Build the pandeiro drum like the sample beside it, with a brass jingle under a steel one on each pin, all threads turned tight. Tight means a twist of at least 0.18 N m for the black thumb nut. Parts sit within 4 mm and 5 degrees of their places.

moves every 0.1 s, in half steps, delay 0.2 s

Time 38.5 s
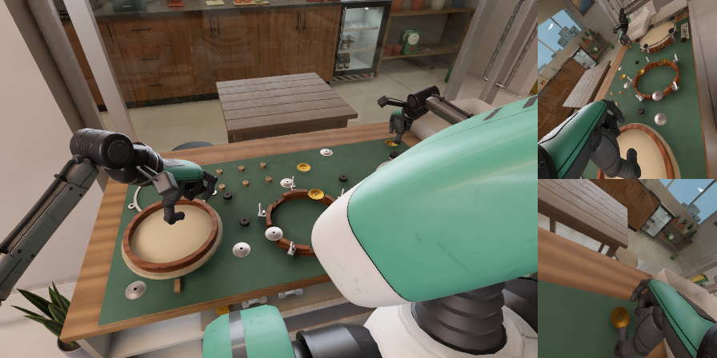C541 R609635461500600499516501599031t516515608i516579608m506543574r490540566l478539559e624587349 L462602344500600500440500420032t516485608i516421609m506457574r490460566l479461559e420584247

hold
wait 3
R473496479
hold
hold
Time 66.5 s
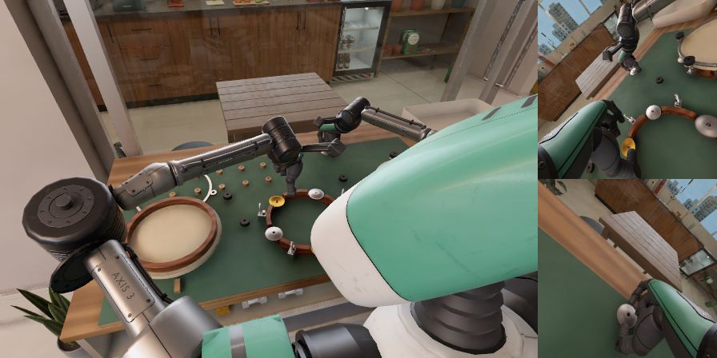C541 R549637449501600499469501595021t517521606i517571607m506544569r490541561l479540555e608587353 L509618377504600499491500400032t516486608i516421608m506457574r490460566l478460559e436569297

R455428428501476501500t500507498i501494498r500501498l500500498 L402500432499464501500
R439450407501474499500t500508498i501493497m500500497r499501498 L402500432500466503500
R431476395500472500500i501492497m500500497r499501498l500501498 L402500432498466504500
R430492394500472500500e480514507 L400500433497466503500e473524433
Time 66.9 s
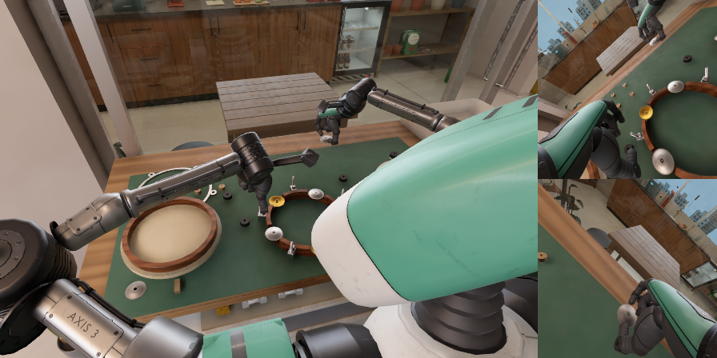C541 R542622440500600500455500590021t517521607i517571608m506544567r490542559l478540553e613580351 L489617364503600500516500401032t516486608i516421608m506457574r490460566l479461560e426573280

R434500398499476501500t500509497i501491497m500501498r500500498e478506506 L400500433499464501500
R432500397499478501500 L402500432499464501500
R432504397499478501500 L401504430497464503500
R431500398500478500500 L400498433497464503500
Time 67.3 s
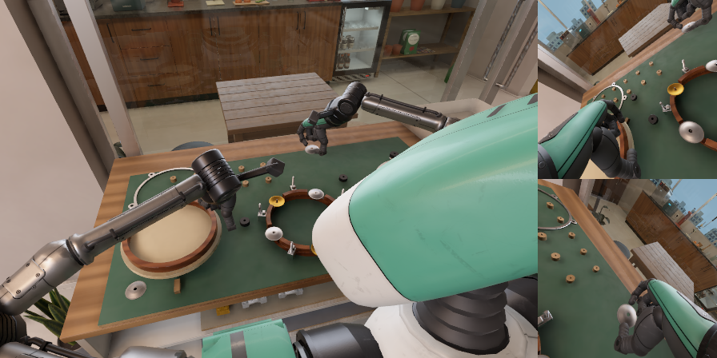C541 R528621419500600501440500580022t517521607i517571608m506545564r490543557l478541552e616578350 L470617351502600500540499408032t516486608i516421608m506457574r490460566l479461560e420580262

R432504397500478500500 L402500432499466501500
R434508398500476500500e460508509 L402500432500466503500
R436516404499474501500e455512510 L402500432500464503500
R447526419499476501500 L403504433499462501500
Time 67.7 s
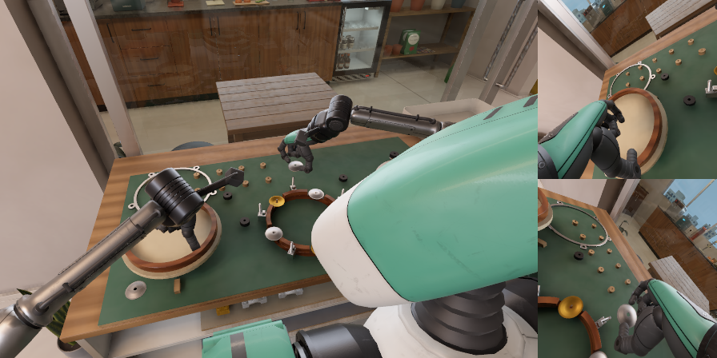C541 R514622400500600501428499570022t517521607i517571608m506545563r490542557l478541552e614578351 L450617338501600501560500420032t516486608i516421608m506457574r490460566l479461560e420589243

R458534435499482501500 L409510439499462501500e509522468
R474544456500486500500 L422518446497464503500e508518485
R485546474499488501500 L437524457498468504500
R494530487 L450534464500472503500
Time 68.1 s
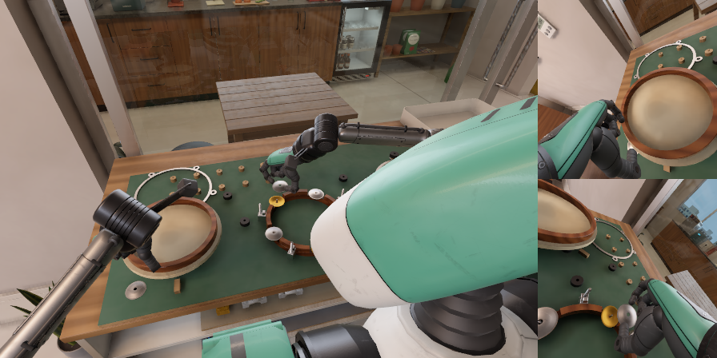C541 R504628387500600501420499559022t517521607i517571608m506545563r490542557l478541552e610580352 L433619326501600500579499439032t516486608i516421608m506457574r490460566l479461560e424597229

R500516492 L462550469499476501500
L477554480500478500500
L491552490500482500500
L498534494
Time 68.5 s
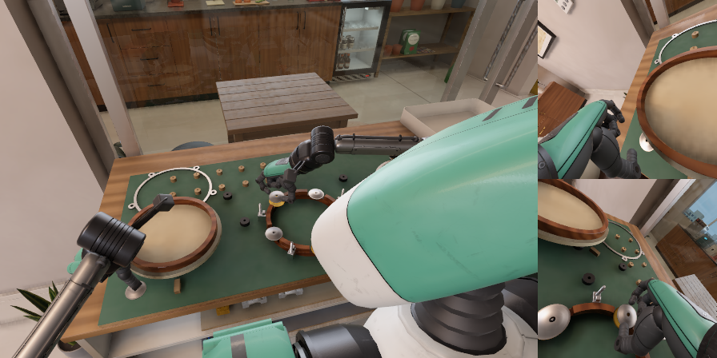C541 R503632385499600500418499557022t517521607i517571608m506545563r490542557l478541552e610582352 L425628320500600500589500454032t516486608i516421608m506457574r490460566l479461560e427600223

hold
L500502497
hold
L500500497500500500500
hold
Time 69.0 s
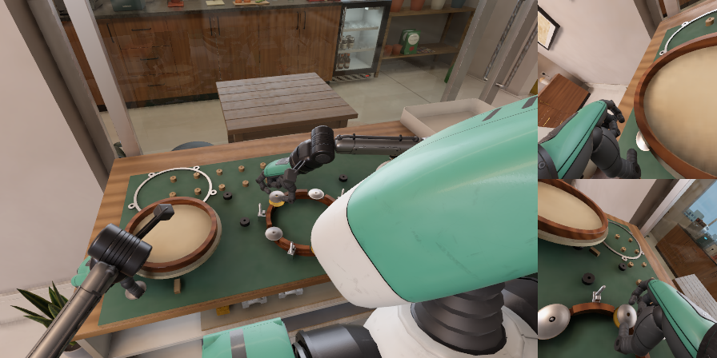C541 R503632385499600500418499557022t517521607i517571608m506545563r490542557l478541552e610582352 L424632320500600500591500458032t516486608i516421608m506457574r490460566l479461560e427599223

hold
R503500497
hold
hold
hold
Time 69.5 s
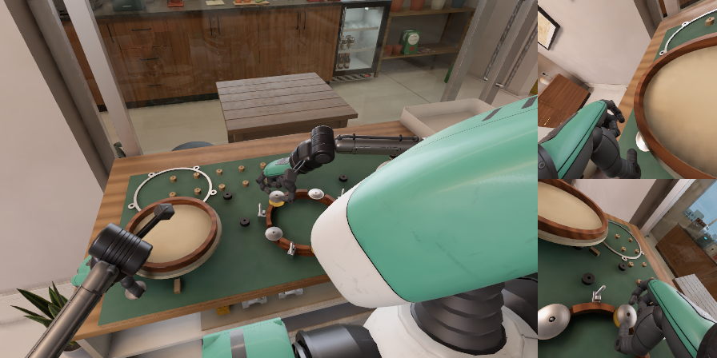C541 R504632386499600500418499557022t517521607i517571608m506545563r490542557l478541552e610582352 L424632320500600500591500458032t516486608i516421608m506457574r490460566l479461560e427599223

R500508494497500500500 L506516500501502499500
R500512494494500502500 L512530505504504499500
R502518496 L517538507506506498500
R503516497t499507498i501493497l500500499 L514538506506506498500
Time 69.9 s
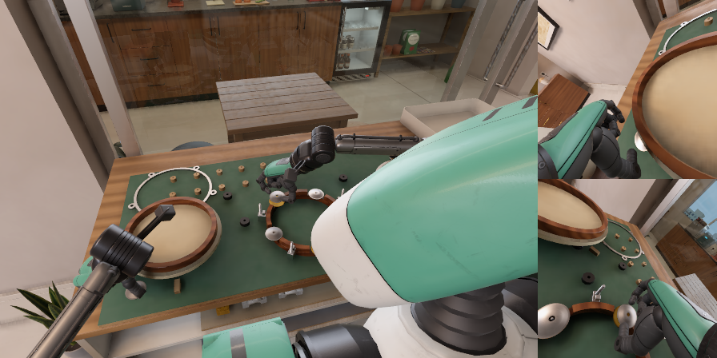C541 R504633385498600498418500557022t517521607i517571608m506545563r490542557l478541552e610583352 L425635321500600501590500457032t516486608i516421608m506457574r490460566l479461560e427599223

R503512495t500502499i501498499l500500499 L510532505503504497500
R500506494t500499500i500501500l500500501 L506526500t500497498i500503499
Rt500498500l500500501 L501516499t501495498i501505499
R500498494t500497500i499502500
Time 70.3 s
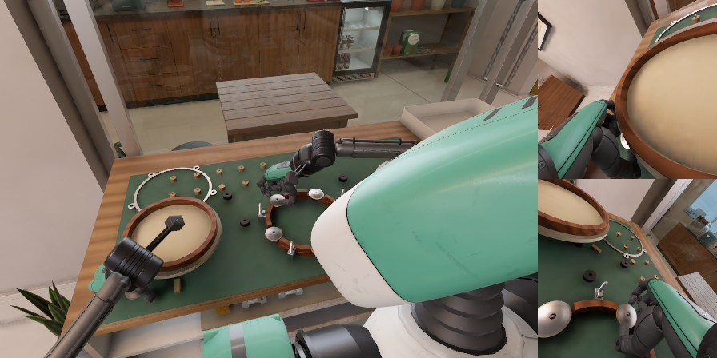C541 R504636385498600498418499557022t517521607i517572608m506545563r490542557l478541551e610584352 L428641323501600503589500454031t516485608i516422608m506457574r490460566l479461560e427598223

R502480496t499494501i499506500m500499504r500499502l501499502 Lt501495500i501505500
R502458496i499506501m500500506r500499504l501499504 Li500505500
R501428499500504500500m500500506e479476500 Lt500497500
R506408498500508497500i500502500m500500506r500497504l500500503 Lt499501500i500501500
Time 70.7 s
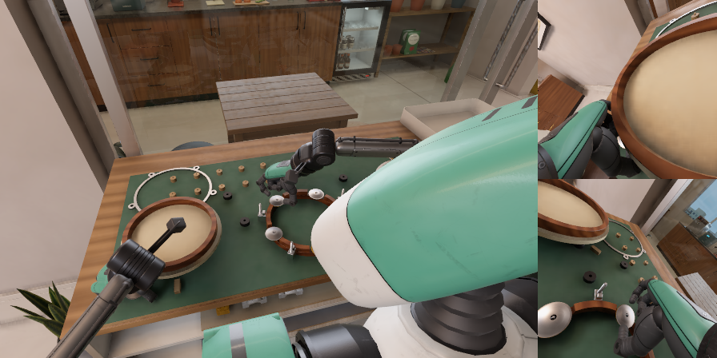C541 R504632385498600498418499557030t516516607i516577608m506544567r490542559l478540554e610583352 L428642323501600503589500454023t517480606i517427607m506457574r490460566l479461560e427598223

R530404500501510499500m500499505r500498504l500500503 Lt500498499i501503499m500500498r500500498l500499498
R561420505501510499500l500500502 Lm500500497r500500497l500500497
R590446514501512499500 L502502496t500496499i500503499m500500497
R605468516500512497500m500500501r500500502l501500501e563504484 L500500497t500496499i500505499m500500497r500500497l500500498
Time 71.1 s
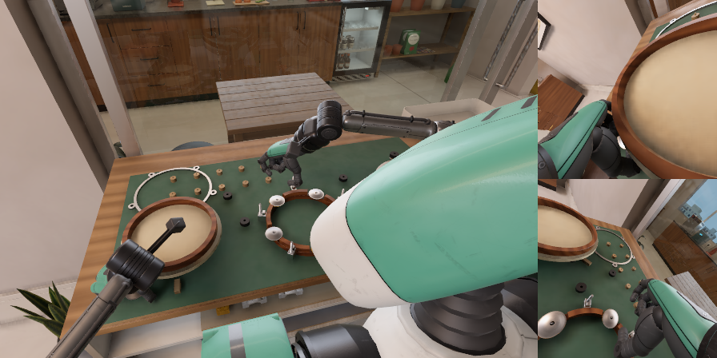C541 R509614386498600499421499562031t516515608i516579608m506544573r490539564l478540558e614575350 L428642323501600503589500454023t517480606i517428607m506457572r490460565l479461558e427598223

R611486516500512497500e568510480 L492492497t500495499m500500497r500500497l501499498
R614494517500510497500r500501501e569518476 L483480496i501506499m500500497l501499498
R612500515499510499500r500501501l500499501e562522474 L478466487500502500500t500494499i501507498m500500497r500499497l501499498e487502528
R614500517500510500500e558522472 L480454480500504500500t500493498i501508497m500500497l500500498e491502516
